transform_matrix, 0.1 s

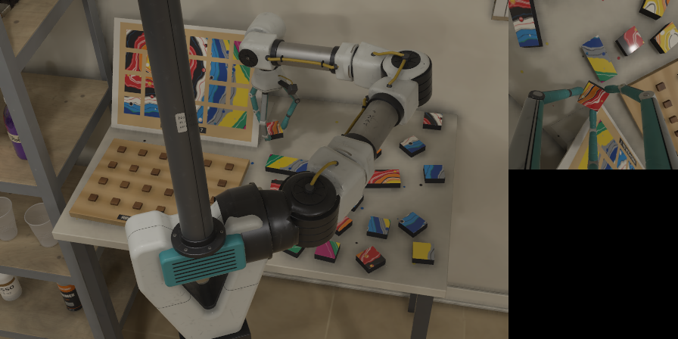R 591 -288 85, 0 0 -100, 3 100 0, 50, tips 0 -29 199, 29 16 199, -28 15 199. Base. Camera -806 60 1356, 70 -15 -70, -26 -96 -6
matrix: -1.000 0.029 0.003 0.591 0.029 1.000 -0.004 -0.288 -0.003 -0.003 -1.000 0.085; gripper: 0.050; thumb: 0.000 -0.029 0.199; index: 0.029 0.016 0.199; middle: -0.028 0.015 0.199
base: 0.000 0.000 0.000

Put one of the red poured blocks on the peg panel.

matrix: -0.929 0.369 0.001 0.597 0.369 0.929 -0.004 -0.228 -0.002 -0.003 -1.000 0.085; gripper: 0.035; thumb: 0.000 -0.026 0.198; index: 0.019 0.014 0.197; middle: -0.017 0.013 0.197
